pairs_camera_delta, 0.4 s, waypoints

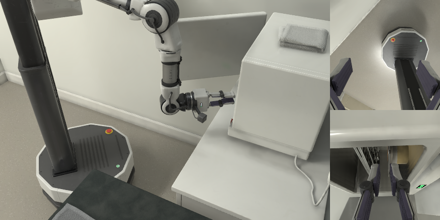R 234 -43 1153, 99 -8 7, 2 78 63, 16. L -140 -621 1659, 2 78 63, 30 60 -75, 96. Camera 1642, -2 -78 -63

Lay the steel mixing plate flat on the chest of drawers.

R: position x=+27 y=+4 z=+5 rotation rx=+0.1 ry=+3.3 rz=+2.6 | L: position x=+0 y=+0 z=+0 rotation rx=-0.1 ry=+0.0 rz=-0.1
